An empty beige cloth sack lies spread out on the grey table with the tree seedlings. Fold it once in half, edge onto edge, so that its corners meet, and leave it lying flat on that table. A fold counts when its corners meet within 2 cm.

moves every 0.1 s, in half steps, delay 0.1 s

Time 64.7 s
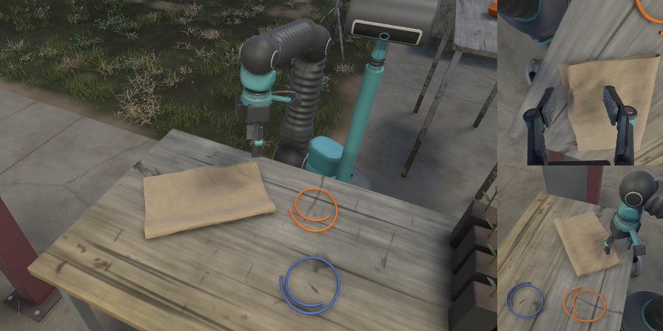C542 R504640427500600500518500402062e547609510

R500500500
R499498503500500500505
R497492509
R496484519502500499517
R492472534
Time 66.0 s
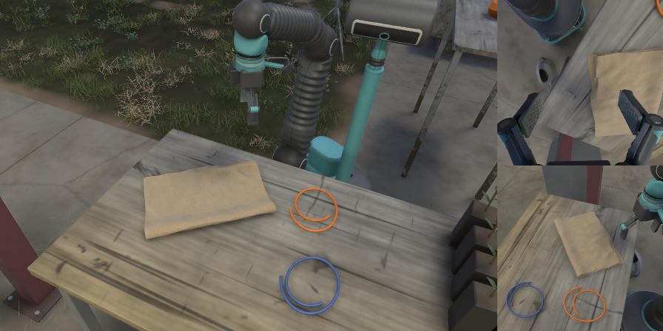C542 R500627443501600499519499402096e553610513

hold
hold
hold
hold
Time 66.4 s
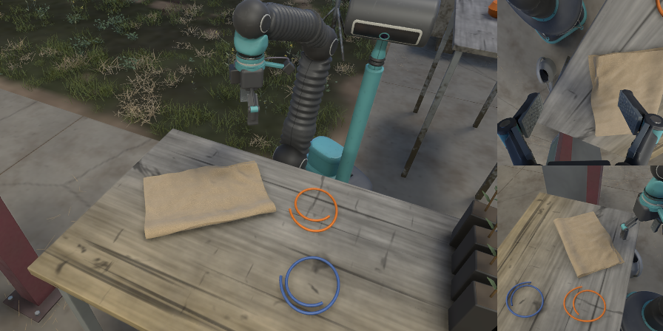C542 R500627443500600500519500402096e553610513

hold
hold
hold
hold
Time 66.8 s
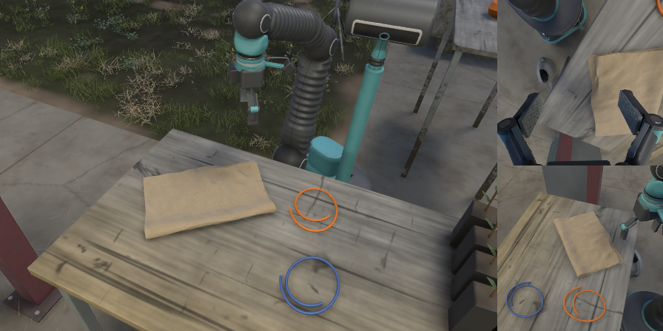C542 R500627443500600500519500402096e553610513

done
